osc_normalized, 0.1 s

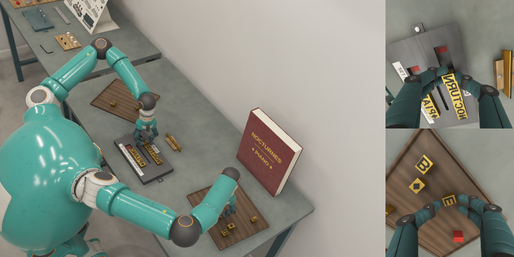R 477 -432 37, 0 0 -100, -67 74 0, 30, tips 0 -24 145, 12 23 147, -12 23 147. L 426 36 44, 0 0 -100, 93 -36 0, 15, tips 0 17 145, 12 -11 144, -12 -19 147. Base. Camera -229 -929 1336, 49 51 -71, 79 -59 12

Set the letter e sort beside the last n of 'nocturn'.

[-0.003, -0.002, -0.010, 0.000, 0.000, 0.000, 0.52, 0.000, 0.000, 0.000, 0.000, 0.000, 0.000, 0.000, 0.000, 0.000, 0.004, -0.009, -0.014, 0.000, 0.000, 0.000, 1.00, 0.000, 0.000, 0.000, 0.000, 0.000, 0.000, 0.000, 0.000, 0.000, 0.000, 0.000, 0.000]
